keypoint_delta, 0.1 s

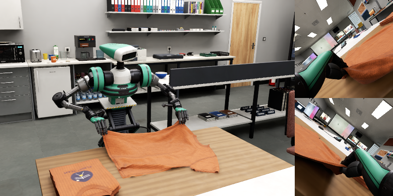R -267 699 1707, 37 81 -46, 50 -59 -64, 0, tips 15 38 125, 22 51 126, 3 51 126, -12 46 122, -27 49 109. L 251 711 1946, 12 82 -56, -17 58 80, 0, tips 16 -40 125, 22 -51 126, 5 -47 126, -12 -47 122, -28 -88 110. Base. Camera 819, 0 26 97, 100 -1 0

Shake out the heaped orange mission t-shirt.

R512459482489507509489509508t505540479i497477488m502488493l500500500 L508458475501507514502509513t505463480i496521490m500511494r500499500l500499500 B500500500
